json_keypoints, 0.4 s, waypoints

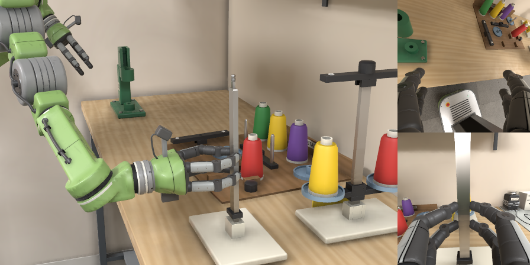R 357 -673 163, 98 -21 4, -21 -98 1, 14, tips 18 -15 146, 18 16 146, -18 15 146, -18 -15 146. L 332 186 211, 45 -47 -76, -32 -88 35, 126, tips 18 74 147, 18 -74 147, -18 -74 147, -18 74 147. Base. Camera -117 -1440 516, 45 84 -31, 88 -47 -1
{"right": {"points": [239.7, -648.1, 157.6, 360.6, -656.3, 162.5, 353.4, -689.9, 162.7], "thumb": [18.0, -14.6, 146.5], "index": [18.4, 15.7, 146.3], "middle": [-18.4, 15.4, 146.5], "ring": [-18.4, -15.2, 146.0]}, "left": {"points": [277.6, 243.2, 302.1, 308.3, 122.3, 237.3, 355.7, 250.5, 185.5], "thumb": [18.4, 74.0, 146.6], "index": [18.4, -74.1, 146.5], "middle": [-18.4, -74.1, 146.5], "ring": [-18.4, 74.1, 146.5]}, "base": [0.0, 0.0, 0.000]}

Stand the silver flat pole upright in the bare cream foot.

{"right": {"points": [238.3, -647.6, 155.9, 359.5, -654.1, 160.5, 351.6, -691.2, 160.8], "thumb": [18.1, -17.2, 146.5], "index": [18.4, 18.3, 146.2], "middle": [-18.4, 17.9, 146.6], "ring": [-18.4, -17.7, 146.0]}, "left": {"points": [277.6, 243.2, 302.0, 308.3, 122.4, 237.3, 355.8, 250.5, 185.5]}}
